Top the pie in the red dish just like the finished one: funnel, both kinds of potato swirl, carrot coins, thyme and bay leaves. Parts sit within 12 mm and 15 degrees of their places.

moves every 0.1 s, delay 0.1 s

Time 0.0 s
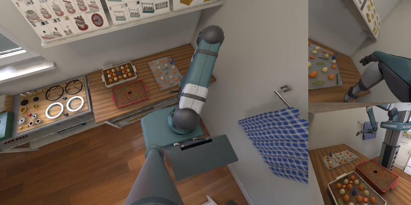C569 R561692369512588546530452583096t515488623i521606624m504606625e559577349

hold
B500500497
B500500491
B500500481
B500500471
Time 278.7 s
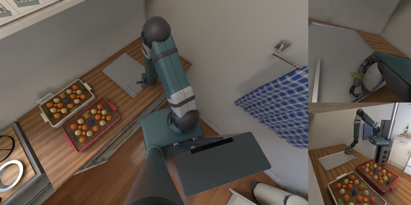C569 R474698374466594497494501600014t517520606i519555608m506543574e502562336

R500491500t500502500i500498499m500500497
R500486500
R501484500m500500498
R500482500
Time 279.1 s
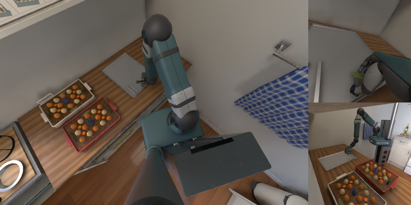C569 R474695373466594497494501600013t517522607i519556608m506544570e503559334

R500485500
R500493500
hold
hold
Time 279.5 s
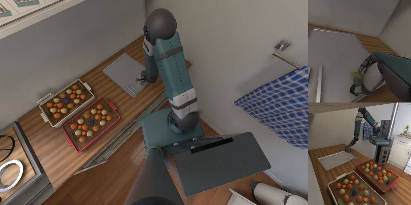C569 R474689374466594497494500600013t517522607i519556608m507544569e505554331

hold
hold
R500489500
R500476500
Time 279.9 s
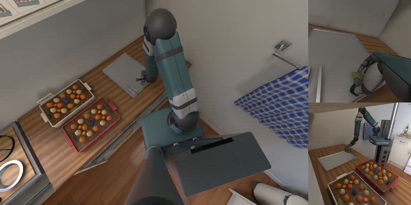C569 R474689373466594497494501600013t517522607i519556608m507544569e505554331

R499462498500499499500
R497456496499496498500
R492461490499492494500
R488473484498487491500
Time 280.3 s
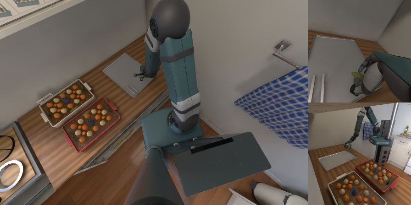C569 R473672372468595496490501600012t517522607i519555607m507544569e511543320

R486485482498485490500t500502500i501498500m500500499
R485493482498484490500t500505500i500496501m500500505
R485497482498484491500t500505500
R485498482498484491500t501505500
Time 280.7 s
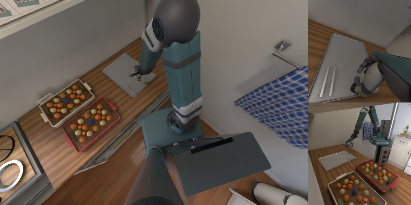C569 R468667365484598488468506595007t517526607i519552608m507543571e512537310

R485500481498484491500t500505500
R488500485498488493500t500505500
R494500493499494497500t500505500
Rt500505500
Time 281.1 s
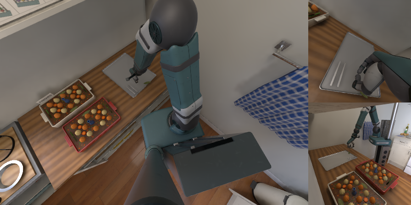C569 R464667358498599484452513587000t517532607i519551608m507543574e511536307

Rt500505500
R504500500500500500500t500495500i498514500
R512500499500501499500t499483500i497524500
R522500498499501498500t497479508i496531511
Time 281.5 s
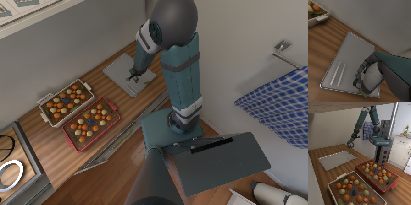C569 R465667358499599485451513586003t517533607i518558608m507543574e511536306

R534500497499502496500t499479515i497528517
R542500497499503496500t501481515
R546500497499504496500t502488509
R547503497498505495500t500495503i501500501
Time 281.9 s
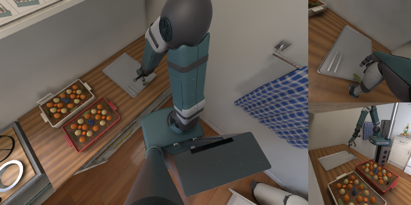C569 R480667356503599483456516588047t517506623i514592625m507543574e516534305

R545509497498505495500t500498501
R538517498499504496500
R524523500t498499500
R512524501499501499500
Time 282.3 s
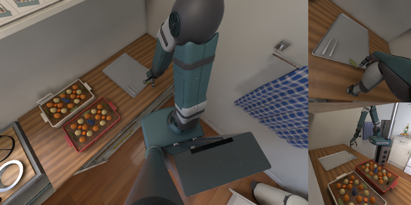C569 R496672355507598481462520590050t517503625i515591625m507543574e521533306

R506520501
R503514500500500500500
hold
hold
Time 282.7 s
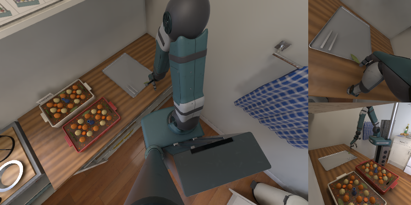C569 R498679355508598481463521590050t515503625i515591625m507543574e519538315

hold
hold
hold
R499507508500501500500
R499514515
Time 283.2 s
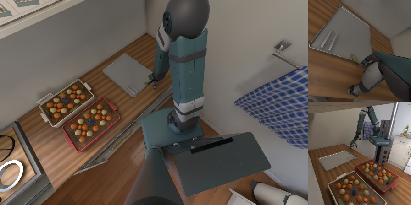C569 R498680355508598481463521591050t515503625i515591625m507543574e519538315

R499517513500501500500
R500516507
R500514503
R500512501
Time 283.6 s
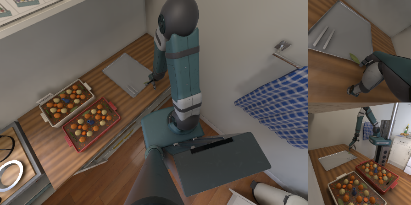C569 R498687360508598480464521591050t515503625i515591625m507543574e516544323

R499507502
R497502503
R496500504
R496500504500499500500
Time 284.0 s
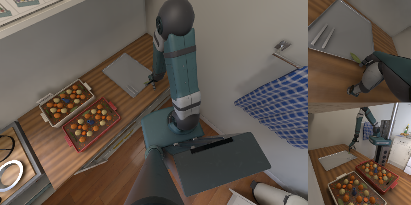C569 R497689361508598481464521591050t515503625i515591625m507543574e515546326

R495500504
R495500504500499500500
R496500504
R496500504i500502500
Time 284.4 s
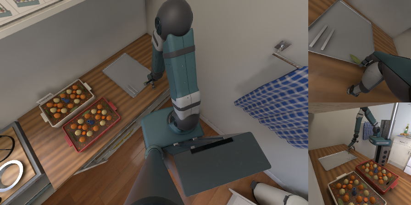C569 R495689363508598481463521590049t515503625i515589626m507543574e514547326

R495500503500499500500
R496500503i500503500
R498499502i500501500
R499496500
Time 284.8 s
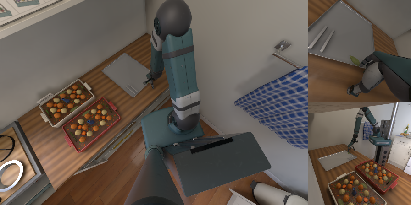C569 R493689364508598481462521590050t515503624i515592626m507543574e513547326

R498487499500499500500i500499500
R494480497500498500500
R485483491500495500500
R476490486500492500500
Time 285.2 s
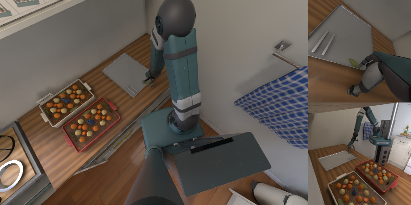C569 R491683363509598481460521589050t515503624i515591626m507543574e514544322

R476496487500492500500
R482499490500495500500
R490500495
R496500498500499500500
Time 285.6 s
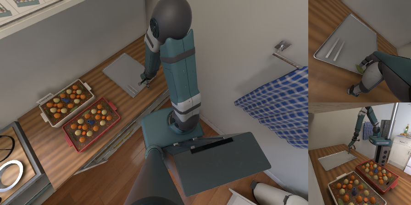C569 R483682358511598482452521585050t515503624i515591626m507543574e511542318

hold
hold
hold
R496508500500499500500
R493515499
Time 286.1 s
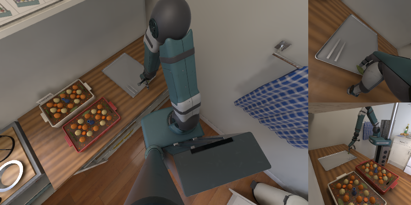C569 R483682358511598482451521585050t515503624i515591626m507543574e510542318

R495518500500499500500
R498516500
R499513500
R499510500
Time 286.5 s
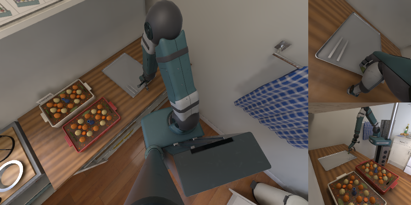C569 R481688358511598482450521584050t515503624i515591626m507543574e507547323

R501506504500501500500
R504502508500502500500
R505501511500503500500i500501500
R505501513500503500500
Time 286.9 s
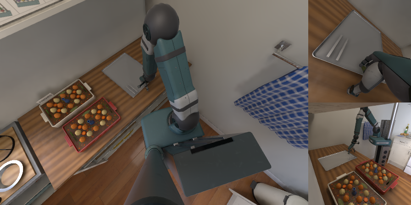C569 R481691360510598482451521585049t515503624i515590626m507543574e506549325

R505500513500503500500
R506500513500503500500
R506501513
R506501513500502500500i499502499
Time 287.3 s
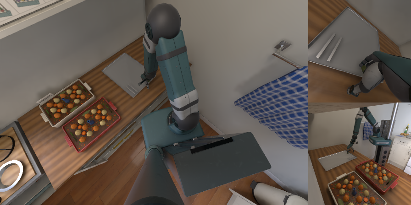C569 R483691365509598482455520587049t515503624i515591626m507543574e507550327

R506500513499503500500
R506500513499503500500
R506500513500502500500i500501500
R505500512500502500500i500500501
